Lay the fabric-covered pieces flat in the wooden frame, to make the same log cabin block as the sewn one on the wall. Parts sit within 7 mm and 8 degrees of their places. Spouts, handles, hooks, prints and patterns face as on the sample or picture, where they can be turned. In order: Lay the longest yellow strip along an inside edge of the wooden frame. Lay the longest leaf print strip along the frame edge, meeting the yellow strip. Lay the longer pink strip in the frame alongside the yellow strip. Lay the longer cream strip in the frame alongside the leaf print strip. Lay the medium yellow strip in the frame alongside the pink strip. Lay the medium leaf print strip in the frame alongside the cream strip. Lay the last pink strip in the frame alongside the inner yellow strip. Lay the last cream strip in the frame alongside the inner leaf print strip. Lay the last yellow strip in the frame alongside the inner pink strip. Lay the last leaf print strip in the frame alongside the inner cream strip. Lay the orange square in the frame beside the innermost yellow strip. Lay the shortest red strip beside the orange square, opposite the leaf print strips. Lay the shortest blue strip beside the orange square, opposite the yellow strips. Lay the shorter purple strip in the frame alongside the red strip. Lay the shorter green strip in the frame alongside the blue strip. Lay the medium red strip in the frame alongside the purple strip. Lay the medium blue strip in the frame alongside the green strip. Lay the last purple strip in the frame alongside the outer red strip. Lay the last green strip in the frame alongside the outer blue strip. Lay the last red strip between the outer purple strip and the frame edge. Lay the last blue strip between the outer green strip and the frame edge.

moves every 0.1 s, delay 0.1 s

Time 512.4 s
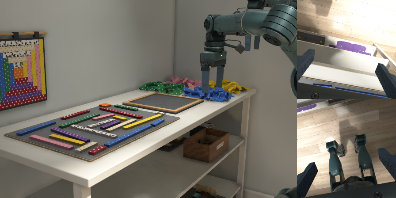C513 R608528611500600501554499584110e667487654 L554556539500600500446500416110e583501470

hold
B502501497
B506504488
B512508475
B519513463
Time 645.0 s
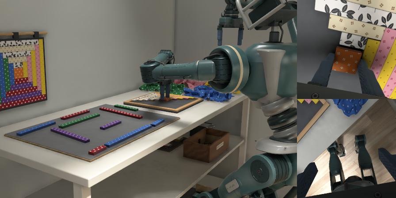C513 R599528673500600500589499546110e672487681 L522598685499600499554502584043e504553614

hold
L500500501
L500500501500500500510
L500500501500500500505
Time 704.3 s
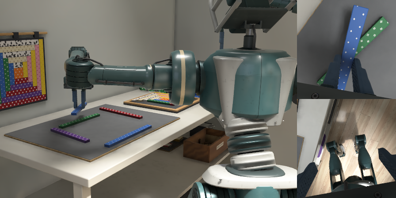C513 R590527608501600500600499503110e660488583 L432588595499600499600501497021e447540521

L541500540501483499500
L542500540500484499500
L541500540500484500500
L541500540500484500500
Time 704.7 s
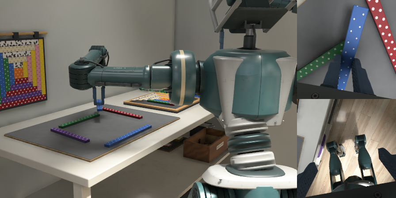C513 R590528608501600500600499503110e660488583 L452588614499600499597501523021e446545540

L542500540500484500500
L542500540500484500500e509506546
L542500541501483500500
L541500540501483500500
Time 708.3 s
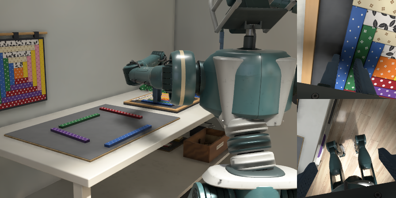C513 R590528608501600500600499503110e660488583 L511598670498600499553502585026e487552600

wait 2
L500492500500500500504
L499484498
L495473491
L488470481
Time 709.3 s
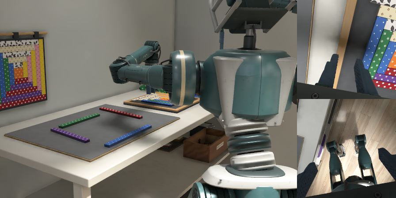C513 R590528608500600500600499503110e660488583 L502585656498600500554501584030e474549592

L471500450500502499500
L471501450
L470501451499501500500
L471501451499502500500
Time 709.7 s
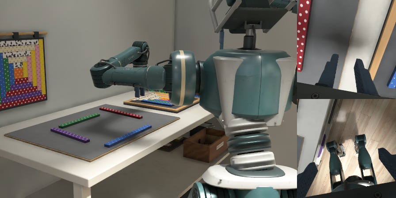C513 R590528608500600500600500503110e660488583 L489585636499600500556501583030e458550573

L471500451499502500500
L471500451
L471501451499501500500
L471501451500502500500
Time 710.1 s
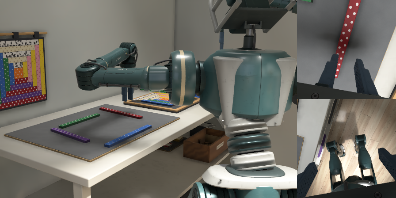C513 R590528608500600500600500503110e660488583 L476585616499600499558501582030e448548552

L471500451500502500500
L471500452
L471500453499501500500
L471500452499502500500e511489445
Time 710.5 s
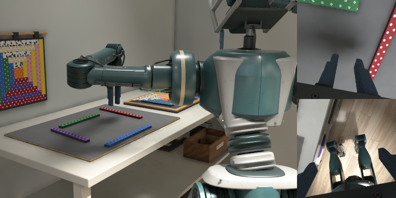C513 R590528608500600500600500503110e660488583 L463585596499600500560501580030e446541527

L471500452
L472500452500502500500
L471500452
L471500452500501500500
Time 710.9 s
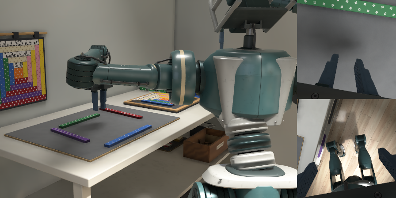C513 R590528608501600500600499503110e660488583 L449585574499600500562501578030e453536499

L471500453500501500500e524497461
L471500453500502500500e523501467
L471500453
L472500455499501500500
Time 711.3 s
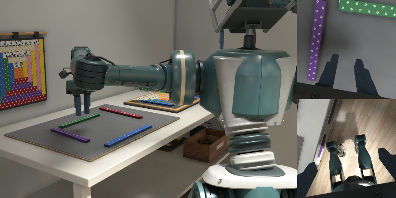C513 R590528608501600500600499503110e660488583 L436585555500600500563500577030e463535484

L478499464
L484500474500501500500
L491500486
hold
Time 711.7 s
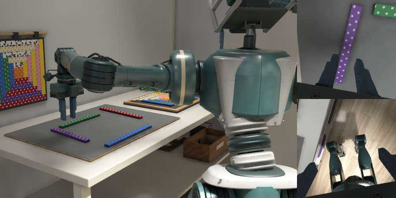C513 R590527608501600500600499503110e660488583 L429585543500600500564500577030e467535479

hold
hold
hold
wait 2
L500500501
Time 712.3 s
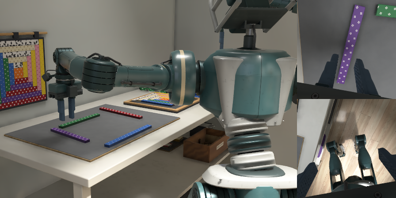C513 R590528608501600500600499503110e660488583 L429585543500600500564500577030e467534479

hold
hold
hold
L501504500
L501509500
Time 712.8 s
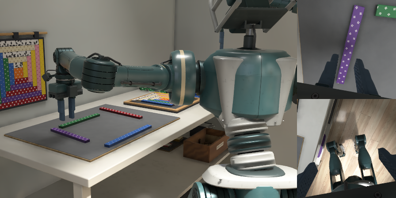C513 R590528608501600500600499503110e660488583 L429585544500600500564500577030e467534479

L502516500e500507499
L502522501
L502525501
L502524500
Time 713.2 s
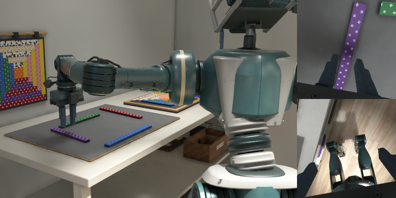C513 R590528608501600500600499503110e660488583 L429594544500600500564500577030e467537479

L502518500
L501512500
hold
L500502500
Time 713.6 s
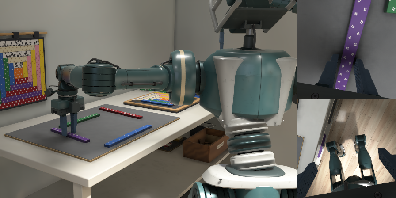C513 R590528608501600500600499503110e660488583 L430600544500600500564501577030e467537478

hold
L500500500500500500487
hold
hold
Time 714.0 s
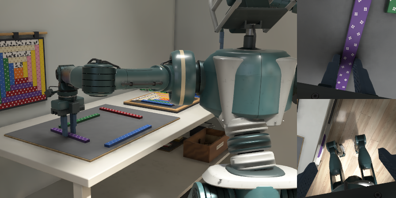C513 R590528608501600500600499503110e660488583 L430600544500600500564501577021e467537478

hold
hold
L500500500500500500495
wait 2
L500491500
L501482502
L509475511500504500500e496498505
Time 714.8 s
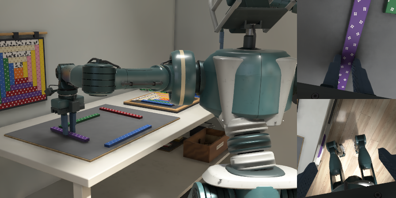C513 R590528608501600500600499503110e660488583 L430597544500600500564500577021e467537478

L518474522499508500500e492499508
L528480533499512500500e486499515
L535490541500514499500e481499522
L538497545500514499500e478501526
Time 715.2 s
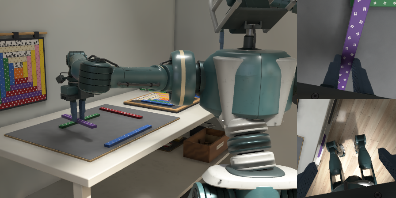C513 R590527608501600500600499503110e660488583 L441588556500600499575501566021e462536484

L538500545500514499500e476503532
L537501545500514500500e475505538
L537501545500514500500
L537500545501514500500
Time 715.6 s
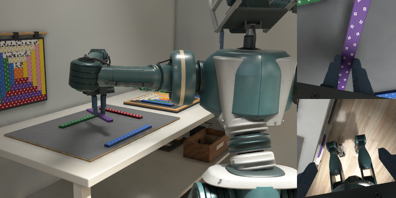C513 R590527608501600500600499503110e660488583 L455588572499600499586501552021e455537495

L538500545501514499500
L537500545500514499500
L537500546500514500500
L537500545500514500500
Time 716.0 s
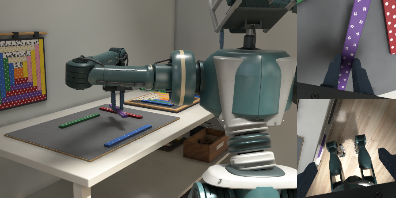C513 R590528608501600500600499503110e660488583 L471588591500600499594501533021e447540517

L537500545501514500500
L537500545500514500500
L537500546500514500500
L537499546500514499500e514507562
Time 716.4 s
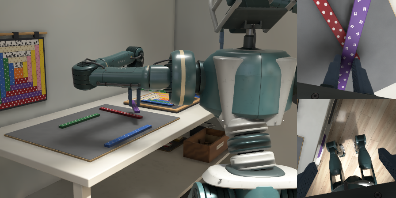C513 R590528608501600500600499503110e660488583 L490588611499600498599501511021e448547551

L537499546501514499500e519505558
L537499546501514500500e523506555
L538501545501514500500e527505552
L538501545501514500500
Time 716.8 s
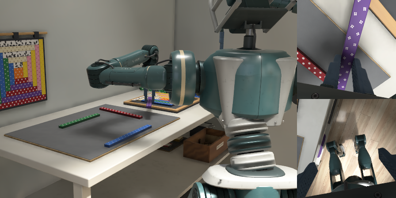C513 R590527608501600500600499503110e660488583 L504588627499600499600501493021e455549569

L538500546501514500500
L537500546500514500500
L537500546501514500500
L537500546501514499500
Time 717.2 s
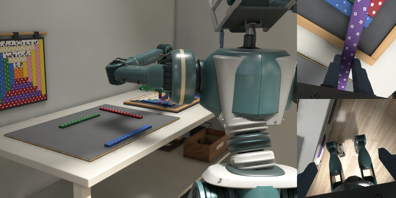C513 R590528608501600500600499503110e660488583 L520588646499600498596500474021e470550588

L537500546501514499500
L536500546501514500500
L535500544501513500500
L529500536501511500500
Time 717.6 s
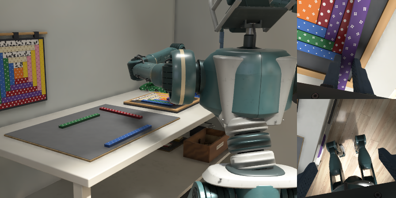C513 R590528608501600500600499503110e660488583 L536588664499600498589500455021e491547602

L520500527501508500500
L510500515501504500500
hold
hold
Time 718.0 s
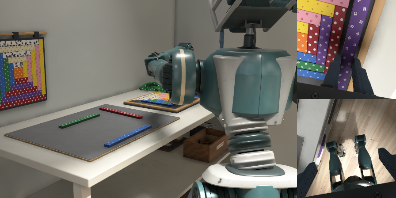C513 R590528608501600500600499503110e660488583 L544588672499600499585500447021e508544608

hold
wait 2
L499504500
L499509501
L499515502500501500500
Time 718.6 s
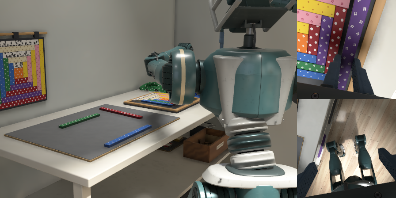C513 R590528608501600500600499503110e660488583 L544589673499600499585500447021e508544608

L500517502
L500515502
L500511501
L500508500
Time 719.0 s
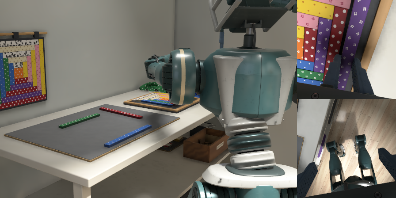C513 R590528608501600500600499503110e660488583 L544595673499600499584500446021e508547608

L500507500
L499505502
L498503504
L499501504
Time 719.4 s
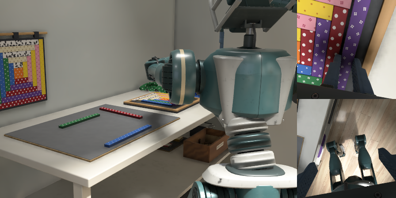C513 R590528608501600500600499503110e660488583 L544598674499600499584500446021e508549608

L500500503
hold
L499500501501500500510
L499500501501500500505
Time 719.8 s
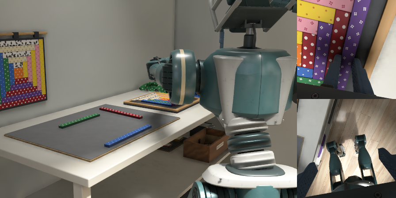C513 R590528608501600500600499503110e660488583 L544598675499600499584500446021e510549608

L499500500500500500500
hold
hold
hold
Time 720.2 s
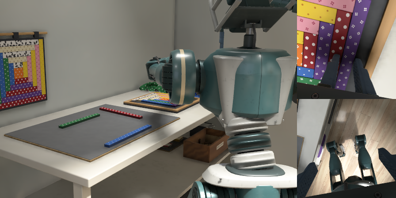C513 R590528608501600500600499503110e660488583 L543598675499600499584500446026e510549608

L500492500500500500504
L499483499
L492472493
L482468486
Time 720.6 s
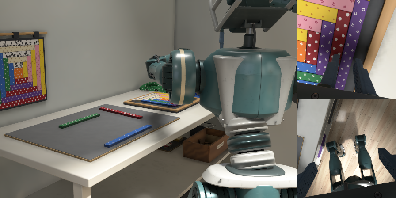C513 R590528608501600500600499503110e660488583 L543594675499600500584501446026e509547608

L469474476
L460485468
L455495464
L454499463
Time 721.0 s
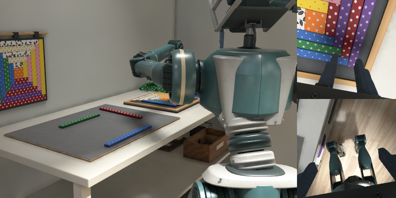C513 R590528608500600500600499503110e660488583 L527584663499600500584501446030e487545601

L455501463
L454501463
L455501463
L455500463
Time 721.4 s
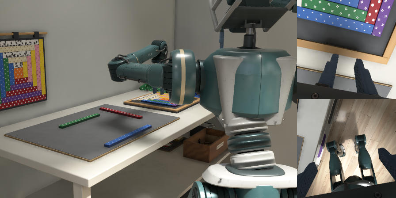C513 R590528608500600500600500503110e660488583 L508584648500600500584500446030e468547586

L455500464
L455501464
L455500464500501501500
L455500464
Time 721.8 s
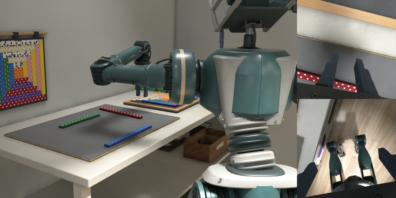C513 R590528608500600500600500503110e660488583 L488584634499600500584501446030e455547569

L455500464
L455500464
L455500464
L455500464
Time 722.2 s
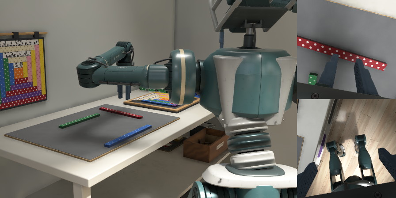C513 R590528608500600500600500503110e660488583 L471585621499600500584501446030e449546554

L455500464
L455500464
L455500464e500495461
L455500465e501497463
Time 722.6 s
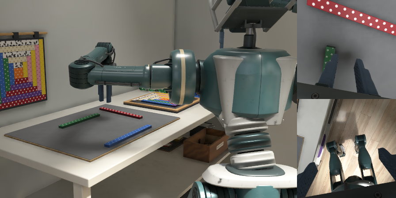C513 R590528608500600500600500503110e660488583 L452585607499600500584500445030e446543535

L456500465e503498468
L458499467
L466500473
L475500480
